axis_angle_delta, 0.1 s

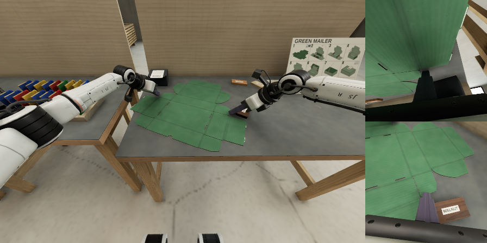R 611 -246 799, 46 34 -82, 59 -81 0, 0. L 783 145 801, 65 -29 -70, 41 91 0, 0. Base. Head 0 44. Camera 153 -1 1180, 72 0 -70, -1 -100 0

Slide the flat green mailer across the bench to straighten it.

right position: -0.4 0.3 -0.7; gripper: 0.0
left position: -0.6 -0.1 -0.7
base: 0.0 0.0 0.0
